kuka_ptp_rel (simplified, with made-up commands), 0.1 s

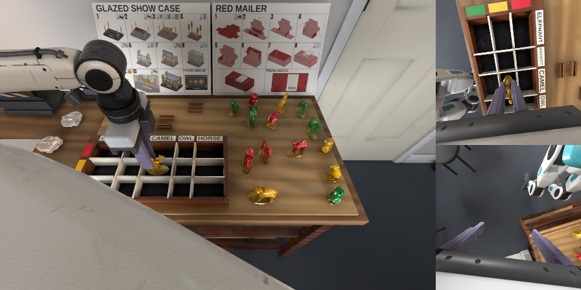R joints 102 83 -78 121 -76 110 -139, 332 -378 245, 0 0 -100, 0 100 0, 128. L joints 69 82 -76 135 82 -87 -9, 307 318 86, 0 0 -100, 88 47 0, 16. Torso joints 338. Base. Head 27 53. Camera 136 34 519, 54 28 -80, 46 -89 0

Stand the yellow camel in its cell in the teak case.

L: PTP_REL {A1 -0.81, A2 -0.16, A3 -0.52, A4 -0.31, A5 -1.03, A6 0.85, A7 -0.03}
L: GRIP(0.4)
